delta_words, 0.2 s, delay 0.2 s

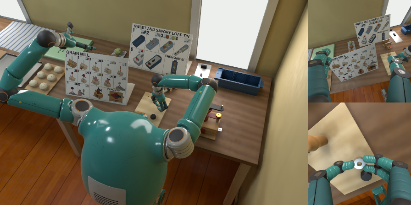R -23 1296 1019, 0 100 -1, 62 -1 -78, 17, tips 0 -19 129, 12 14 131, -12 15 131. L -390 826 1075, 35 61 71, 81 18 -56, 126, tips 0 75 145, 12 -74 147, -12 -74 147. Base. Camera 1338, -3 77 63, 100 4 0

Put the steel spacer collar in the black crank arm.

R right 4 up 17 near 2 cw 4 close 15t500503499i500497499m500496498 L right 0 tipaway 0 B500500500
